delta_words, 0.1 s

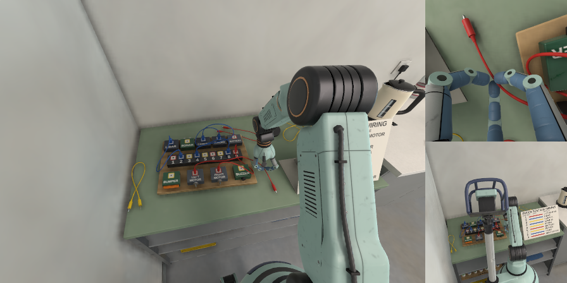R 245 659 444, 18 97 -17, -72 24 65, 7, tips 0 -19 133, 7 1 141, -8 1 141. Base. Camera 1554, 0 73 68, 100 0 0

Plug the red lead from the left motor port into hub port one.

R right 1 down 3 near 8 ccw 1 tipright 1 close 7t500500500i492499496m508499496 B500500500
